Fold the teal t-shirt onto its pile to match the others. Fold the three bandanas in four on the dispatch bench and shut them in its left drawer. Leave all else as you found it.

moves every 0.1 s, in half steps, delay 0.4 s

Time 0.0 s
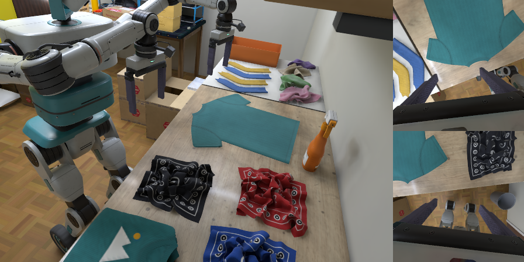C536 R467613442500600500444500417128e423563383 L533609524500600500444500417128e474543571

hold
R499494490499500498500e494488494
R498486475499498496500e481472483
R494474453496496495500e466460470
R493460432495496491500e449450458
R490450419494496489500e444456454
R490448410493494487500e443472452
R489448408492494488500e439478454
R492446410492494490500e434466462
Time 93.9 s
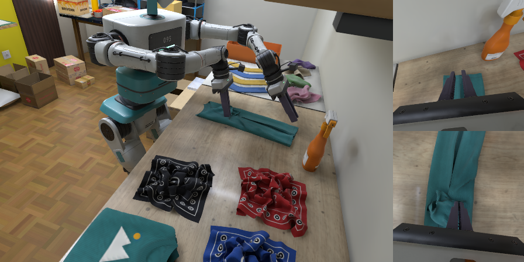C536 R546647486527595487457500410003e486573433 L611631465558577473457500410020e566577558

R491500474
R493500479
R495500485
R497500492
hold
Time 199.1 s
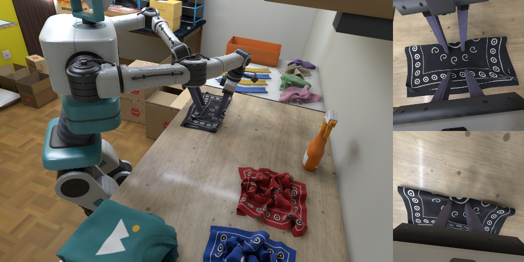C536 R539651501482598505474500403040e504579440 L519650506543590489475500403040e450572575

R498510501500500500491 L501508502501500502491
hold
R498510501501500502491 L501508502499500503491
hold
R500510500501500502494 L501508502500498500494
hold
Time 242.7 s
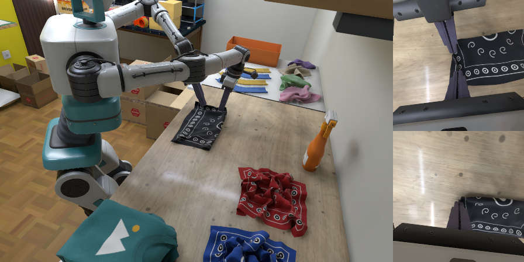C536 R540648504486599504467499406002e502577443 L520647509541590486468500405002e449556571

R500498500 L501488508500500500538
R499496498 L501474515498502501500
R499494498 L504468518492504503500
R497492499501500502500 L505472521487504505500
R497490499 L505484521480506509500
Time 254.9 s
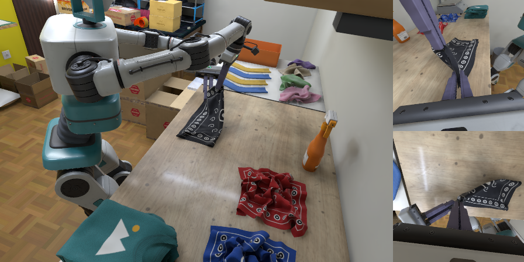C536 R533620502482598507460500408002e504563435 L524640510500558418400497498010e449597573

R497482497499522498500 L502468512507508489500
R495480498497522499500 L504468511507508489500
R494480496498524501500 L505466513507506489500
R496480495499524498500 L503466514507506489500e500470506
R496482495499522498500 L501464515507506489500
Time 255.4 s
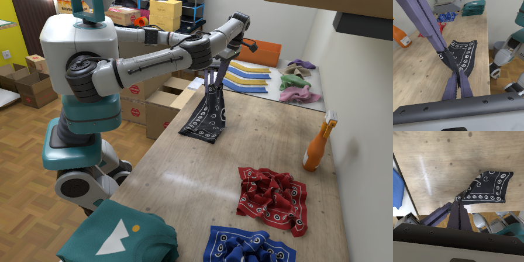C536 R532616501484598510446500416002e505560431 L525634513502562421400505502010e449592575

R496482495497522499500 L501464515509506488500
R496480495497524499500 L501466515509506488500
R494480496499524498500 L500464513507506491500
R494480496499524498500 L500462511508506493500
R495478498499522498500 L501460508509504495500
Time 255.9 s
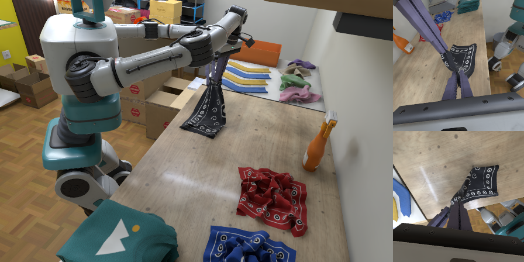C536 R531611501488599512429500430002e505556427 L526624516504567425402516509010e449585576

R493478498499522498500 L499458509509504495500
R492476501501522496500e491474486 L499458509509504495500
R491474503502522493500 L497458510509504495500
R491472503502522493500 L497460510509504495500
R491472503502522493500 L500460511509504495500e502464495
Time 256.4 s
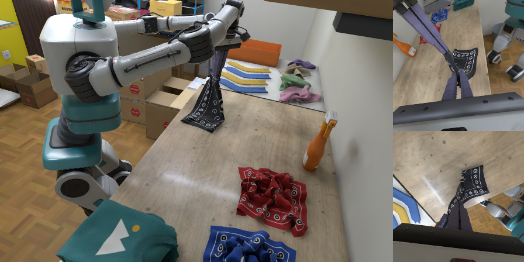C536 R529605500493599513414501449002e504551423 L526613520506573431404523516010e449578576

R492472503502522493500 L500458511509504495500
R492474501502522493500 L497458510509506495500
R490474501501522491500 L497458510509504495500
R490472501501522491500 L500458511509504495500
R490472501502522493500 L500456511509504495500
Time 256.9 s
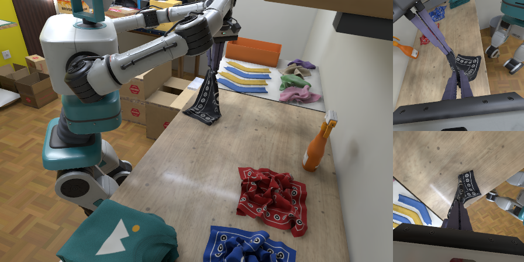C536 R526598501502599516406507468002e501544420 L525602522507578438406526522010e449569575

R490474501502522493500 L497458510509504495500
R490474501500522494500 L495458510509504495500
R489474500500522494500 L492458513509502497500
R491474499499522492500 L490458514509500497500
R490476497499522492500 L488458515508500499500
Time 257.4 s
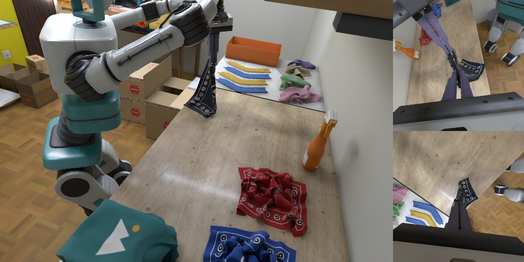C536 R524590502512598517402514486002e499539418 L525591524508582443408528527010e450563573

R489474498500522494500 L484458516506500500500e491468493
R485472499500522494500 L483460519506498500500
R480468503498520494500 L481460519506496500500
R474466505499516496500 L481460519507496502500
R471464508504512499500 L481462519507498502500
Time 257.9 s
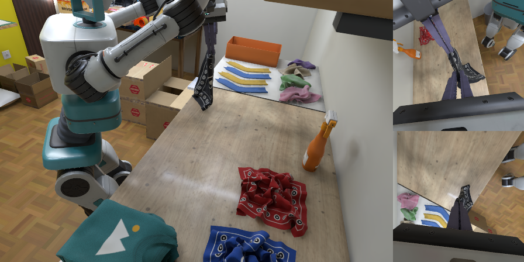C536 R521583503522596517403521507002e494532419 L523580526510586450410529532010e450556570

R472464510504510499500 L484466516506498500500
R470466511504508499500 L486470515506498500500
R470470512504506499500 L488474513504498501500
R476474510502506499500 L488476508504498501500
R480478509502504499500 L489480506
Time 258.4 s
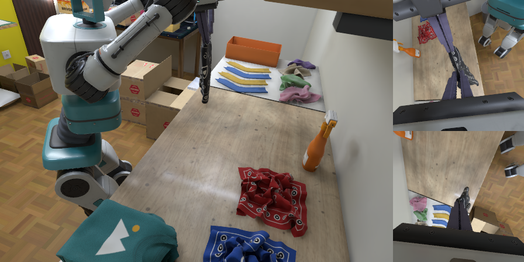C536 R514572506529594518406525524002e487525422 L517570529510589455409526532010e447548569

R482480509502504499500 L493484505502500499500
R486484507502504499500 L495488504502500499500
R489488506503502501500 L495492504
R495492504
hold
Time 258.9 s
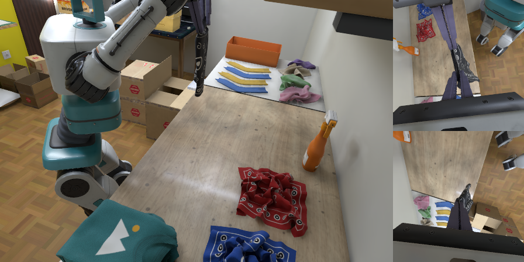C536 R508565509532593519408525530002e484522424 L514564532511591459409525532010e446545568

hold
hold
hold
hold
hold
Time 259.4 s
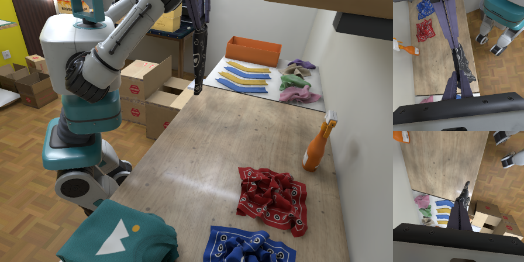C536 R506562510532593520408524532002e482521425 L513562532511591460409525532010e445544568

hold
hold
hold
hold
R500508500499500498500 L500506500
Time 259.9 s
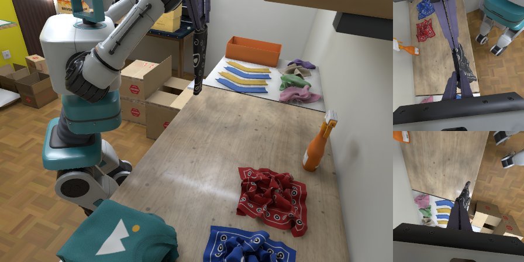C536 R506562510532593520408524532002e482521425 L513562532511591460409525532010e445544568

R500516500 L502516499
R502526499499500496500e501498491 L504526499499500498500e490512519
R506534498499500496500 L504534499499500496500
R508540497500500494500 L506540498498500494500
R513548495498500494500 L514546497498500494500
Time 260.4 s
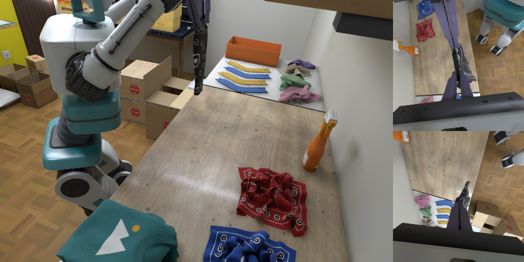C536 R506562510532593520409525532002e482521425 L513562532511591460409525532010e445544568

R523550492497500492500 L525550491498500494500
R532550489497500492500 L532550489497500492500
R540548486497500492500 L540548486497500492500
R545546484497500492500 L543544485497500492500
R547544483497500492500 L547544483497500491500
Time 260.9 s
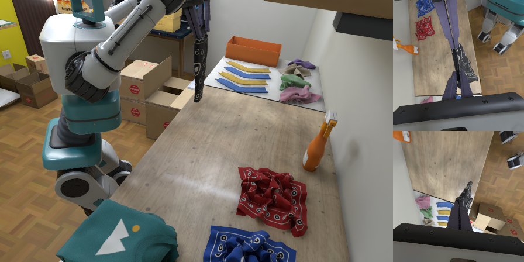C536 R508572510536591519410530531002e484522423 L515572532514590459410529532010e443550574

R549544483497502491500 L547544483496500489500e510522499
R547544483496502489500 L548546485496500489500e509518497
R547544483496500489500 L548544485498498488500e511524496
R547542483496500489500 L547544483496498489500e513530495
R547544483496500489500 L547544483496500489500
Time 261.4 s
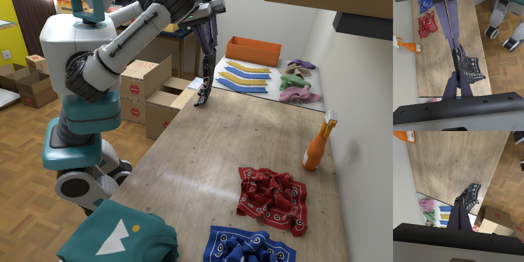C536 R519585506543589517412537531002e489527420 L526585528520588456412536531010e447558574

R545544484496500489500 L546544486496500489500
R545544484496500489500 L545544484496500489500
R547544483496500489500e508512499 L547544483496500489500
R547544483496500489500 L548544485495498487500
R547544483495500487500 L545546484495498487500
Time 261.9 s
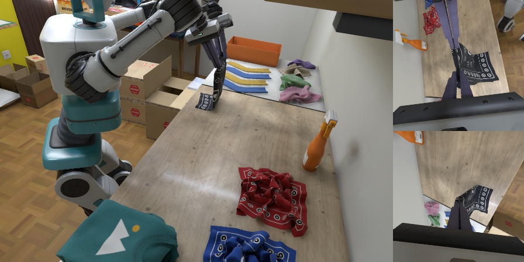C536 R532597502552584513417547529002e493531418 L539598523529584453416545529010e450565573

R547544483495500487500 L546546486497500484500
R545544484495500487500 L545544484497500484500
R545544484497500486500 L545542484495500487500
R542540485495500487500 L542540485495500487500
R538536487495500487500 L538538487496498489500e511524483
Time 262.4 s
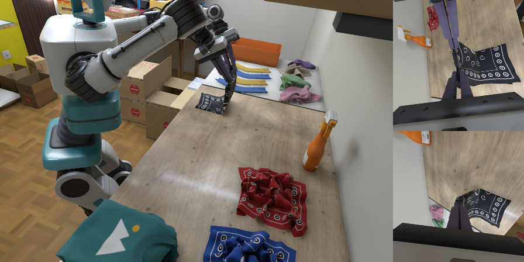C536 R544610497561579510422557527002e496535419 L552610519538578450421556527010e455574569

R532532489496500489500 L533532491497498491500e509516484
R528526490497500492500 L526526491497500491500
R521520493498500494500 L521520493497500492500
R513512495498500494500e508516499 L515514495
R507506495 L508506497499500498500
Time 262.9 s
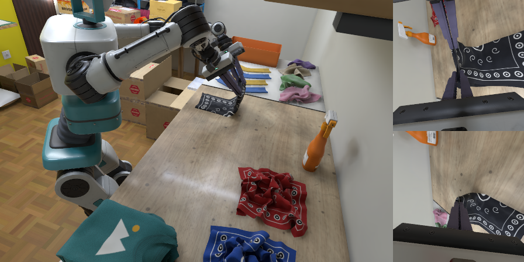C536 R556621493570571507430567525002e499541421 L563621515547571447429566525010e458582564

hold
hold
hold
R495496504 L495496504
R489490506 L489492506
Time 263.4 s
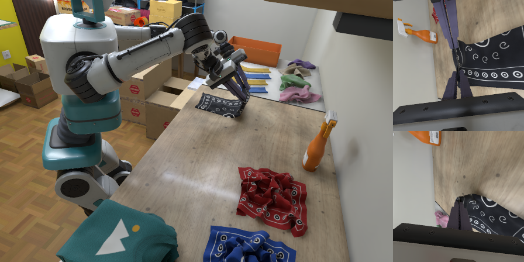C536 R561626491574567505433571523002e501545422 L569626513551567446433570523009e460586561

R482486510 L482486510
R477484512 L477482512
R471482514 L471480514
R468482518 L466480518
R464488519 L462486520499500498500
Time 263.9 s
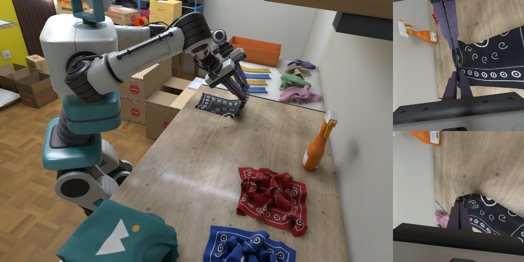C536 R560625492574567506433571523002e501545422 L567625514551567446433570523009e459586563

R460496520 L460494520
R460504520499500496500 L459504521499502496500
R460512520 L459510521499502496500
R459520521499500496500 L459518521499500496500
R460522520498500494500 L459522521497500497500
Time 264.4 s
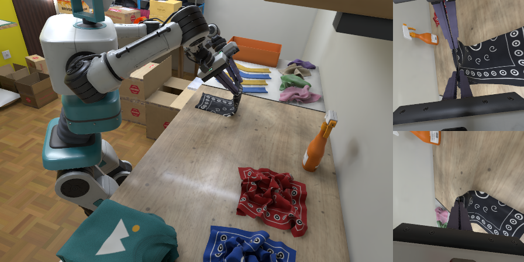C536 R551621497574567505433571523002e499542425 L558621519552566446433571523009e452585572

R460524520498500494500 L460522518497502497500e452510534
R462524518499500496500 L460524518499502496500e455512529
R462526518498500494500 L462526518498500494500e454516527
R464528517497500492500 L464528517497500492500
R465532516497500492500 L464532517497500492500
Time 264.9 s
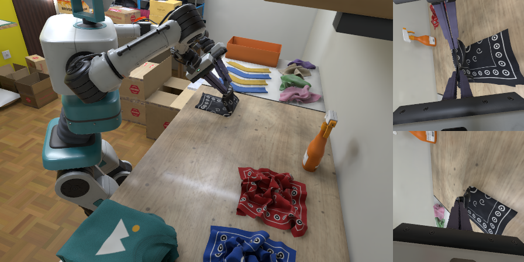C536 R540625502576564505436574522002e496543434 L547625524554564445436574522009e440589583

R467532516497500492500e491530539 L465532516497500492500
R467534516497500492500e497542535 L467534516497502492500
R467534516497500492500e502552531 L467534516497502492500
R469532513497500492500e504558528 L469534513497500492500
R472530512497500492500e499556528 L470532512497500492500
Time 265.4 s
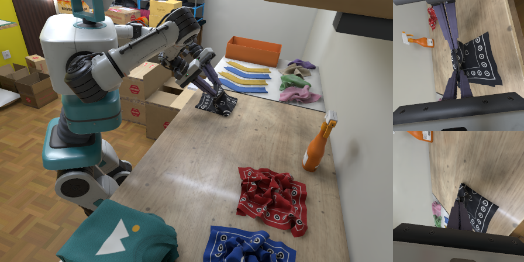C536 R530632507580560504441578521002e493547445 L537632529558559444441578521009e427593590

R476526510497500492500e499552522 L474528511498500494500
R480522509498500494500e500550517 L480522509496500495500
R485518505499500496500e501540510 L486518507499500496500
R489512504e500526506 L489512504499500498500
R494506502499500498500e501514502 L494506502499500498500
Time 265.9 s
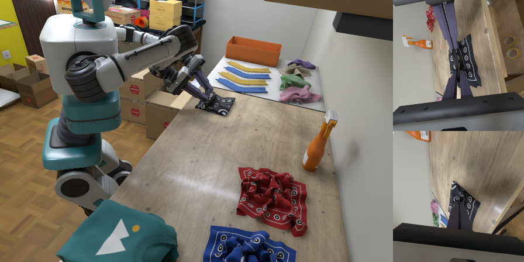C536 R522641511584554502447583519002e493560454 L528641533562553442447583519009e416598594

hold
hold
hold
R502500499501500502520 L502498499501500502517
R503496497 L504496499
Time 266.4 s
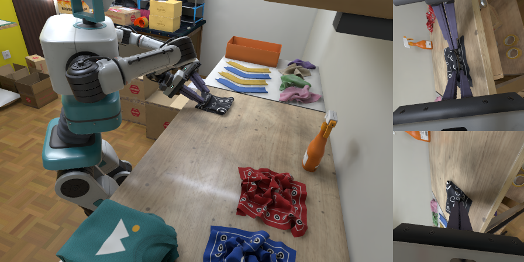C536 R519645512586551501449584518002e493570456 L525645534563551442449584518009e411601595

R503496497501500502500 L503494497501500504500
R503496497501500502500 L502494499
R502496499501500502500 L502496499
hold
R500500500
hold
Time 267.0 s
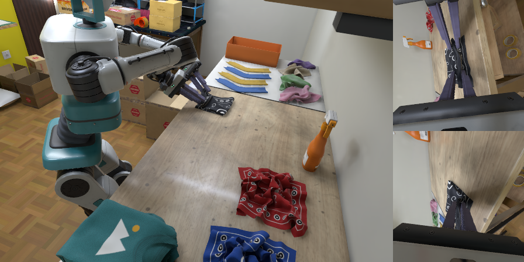C536 R519644512585552502448583518022e494569455 L526644534563552442448583518026e412600594

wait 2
R487498505501500502500 L487498505501500504500
R474494509502500506500 L472492510502500506500
R460486514503500509500 L460486514503500508500
R455478516502500512500 L455480516504500511500
R460472512503500516500 L460474514506500517500
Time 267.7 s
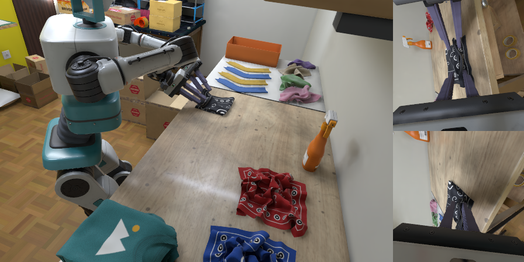C536 R519644511585553502447583519022e494568455 L526644534562553442447583519026e412600594

R470470506507500519500 L472468512507502521500
R483466500508500523500 L486464507508502523500
R489460498508500523500 L493460505508500523500
R492458496508500523500 L496460506508500523500
R492460496507500521500 L496460506507500521500
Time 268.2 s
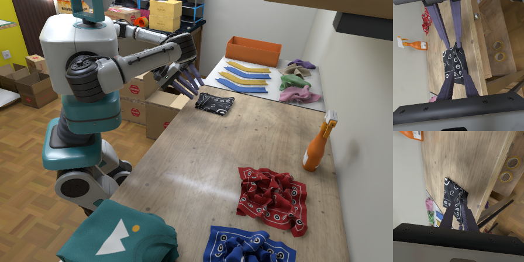C536 R508637515577564504437574522022e494565454 L515637538554563445437574522026e406592597

R495468498506500517500 L497468503506500517500e528474494
R495478498504500511500 L499476503505500513500e526474495
R497490499 L499488503e514486497
R500498500501502502500
hold
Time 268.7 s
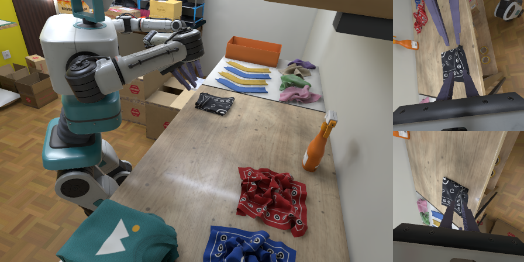C536 R506628514564577509424560526022e499560445 L513628539542575449424560527026e413587597

hold
hold
hold
B500500497
B500500487
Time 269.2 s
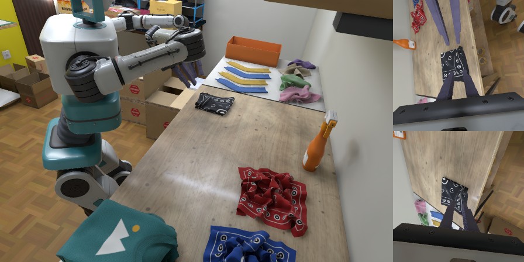C536 R505626514560579510422556527022e500559442 L513625540539578450422556527026e416584596

B500500472
R501500497 L501500497 B500500458
B500500446
R501498497 L501500497 B500500437
L501500497 B500500431
B500500429
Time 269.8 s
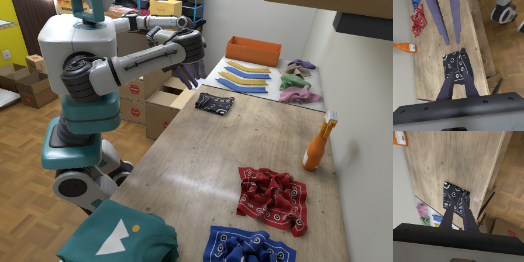C536 R508626508561579506424556532022e499559438 L517625533536578448424556532026e422584595

B500500429
B500500431
B500500437
B500500447
B500500459
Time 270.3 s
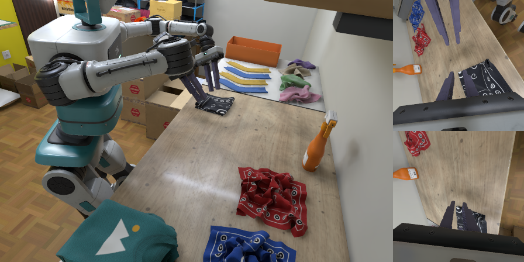C536 R517626480561579491434556550022e491559415 L532625502522578441434556550026e453584586

B500500472
R501500502 L501500502 B500500487
R499500504 L499500504
hold
R500500500
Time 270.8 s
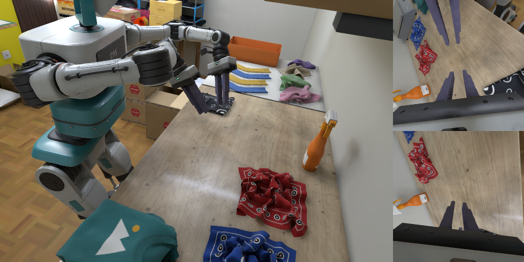C536 R518626456558579479445556562022e479559397 L537625474509578438445556562026e480584572

hold
hold
hold
R501500496499496503500 L501500497501498502497
R502500489497494503500 L502500495501496502500
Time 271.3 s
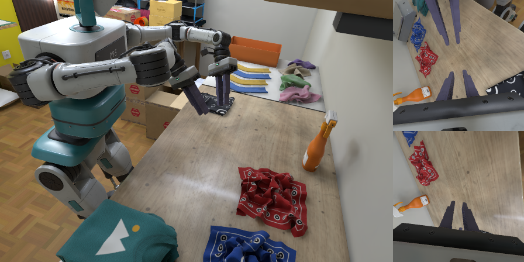C536 R518626455557579478446556563022e477559396 L537625473509578438446556563026e482584571

R503498484496490506500 L502498493499494504500
R504498482494488508500 L501498491500490506500
R505498477493484509500 L502498489500488506500
R505498473491482510500 L503498484501488508500
R508498468491478512500 L504496482501486510500
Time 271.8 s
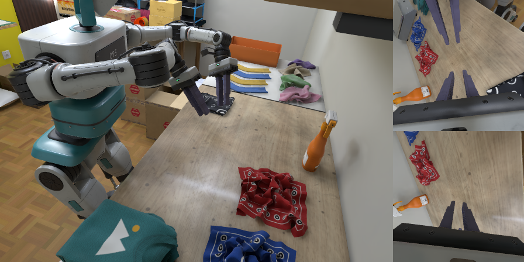C536 R518626453557580479443556560022e477559394 L537625472509578438444555562025e482584570

R508498463490476514500 L505496483501484510500
R509496459488474515500 L506496481500482511500
R509496459487470517500 L505496479500480513500
R508496455487470517500 L505496477502480512500
R509496452487470517500 L505496477502480512500
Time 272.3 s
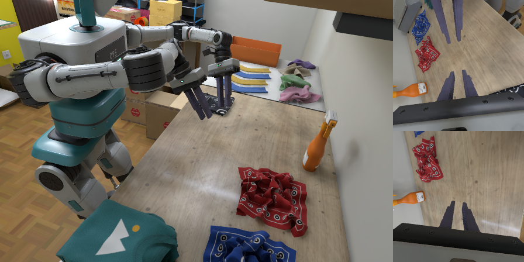C536 R520625446552583482429554544022e476558385 L538625469510579440433550555023e484583567

R509496452485468518500 L505496477500478513500
R509496454485468518500 L505496479500478513500
R509494454487470517500 L505496479500480513500
R509494452486470515500 L507496478500480513500
R509496452484468516500 L507496476501480515500
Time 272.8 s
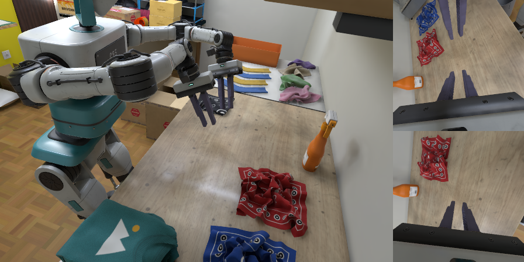C536 R522624434543589485412545516022e472557373 L540624463512581442419541541023e488581563

R509496452485468518500e495498491 L505496477501478515500e515484476
R509494452485470518500 L505496477502478512500
R508494451487470517500 L505496477502480512500
R508496451487470517500 L505498479500480513500
R509496452484470516500 L505496477500480513500
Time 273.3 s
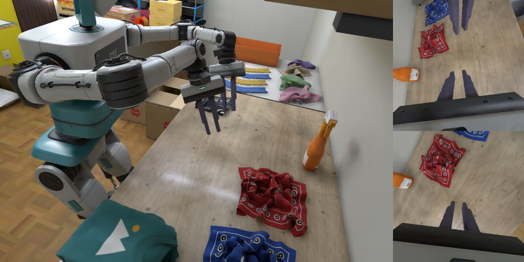C536 R525623421533593484406530483022e468557365 L541622457512583445407529524023e492579556

R509496452484470516500 L505494479500480513500
R510496450486468515500 L503496480500480513500
R512498449489468510500 L505496477500478513500
R515500452491466505500 L504496475502478512500
R518504454493464498500 L505496477503480514500
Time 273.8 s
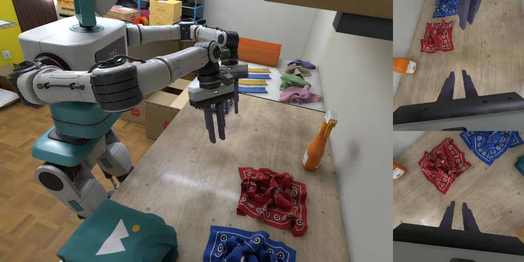C536 R527621408522595480412511454022e466557362 L543621451513585449402518505023e496576550

R519506453495464493500 L505496477500480513500
R519506453495464493500 L506498468500480511500
R518506454495462493500 L507502459501480508500
R518506454495462493500 L510506450499482504500e511488452
R518506454497464491500 L513508440501482502500
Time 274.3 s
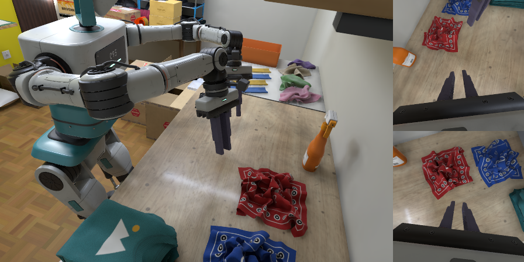C536 R531621394524595478430501428022e463558356 L544620445512587452401505485023e499574542

R518506455497464492500 L513508434500482500500
R518506455495464493500 L510510433499482498500
R517504458495466493500 L512510438499484498500
R515504463497470492500 L510508444500486500500
R511504466498474494500 L507506449500486500500
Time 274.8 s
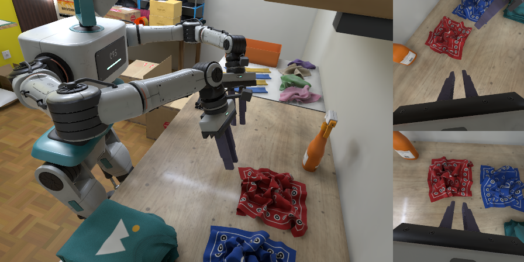C536 R536623382538592486460503409022e454562344 L547622431515588455405500468023e501572529

R511504471496476495500 L509506454499488498500
R511502477497480497500 L508504463499490498500
R508502480499482496500 L506506470500492500500e494496466
R505502483499486496500 L505504477500494500500e494494477
R504502488499490498500 L502502482499496498500
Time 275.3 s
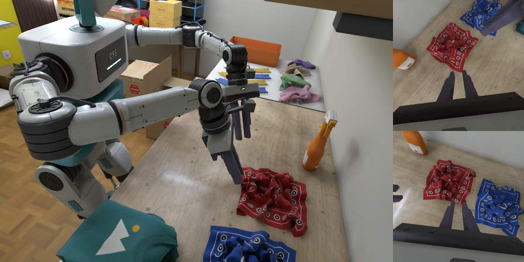C536 R540624371545589495488501401022e445566336 L549624415521588458411500455023e502571513

R502500495 L503500490
hold
R500500500
hold
R500504500 L499504498500498500500
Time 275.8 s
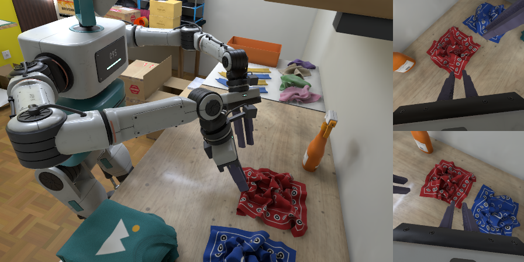C536 R542625367548588501502500400022e442569334 L551625409525588459414500449023e501571504

R503518503501502502500 L502516495498494501500
R506538504499506504500 L505530490498492501500
R510554505499508504500e521510512 L511544488501488502500
R510562505499508504500e522510514 L514552485501486502500
R510564505499508504500 L511556483500486500500
R510564505501508502500 L511554488499488498500
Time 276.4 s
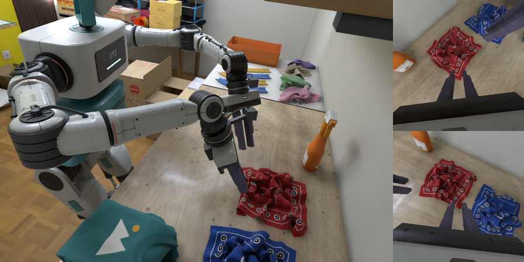C536 R542627367547588500500500400022e442569334 L551627408526587459415500447023e501571503

R510556505501506502500 L508546493499492498500
R507544502500504500500 L505538496500496500500
R504524501 L503522497
hold
R500500500
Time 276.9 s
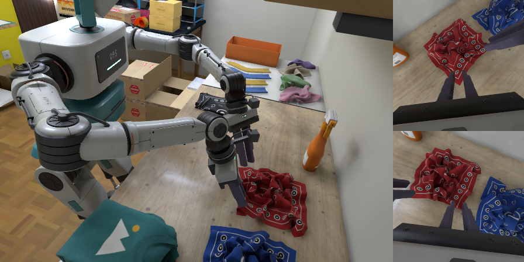C536 R545646368543590497492500400022e449574338 L554642404530588462422500437023e499580496

hold
R502500499
R508500497
R516502497501502502500
R527502493
R537500489500500500500
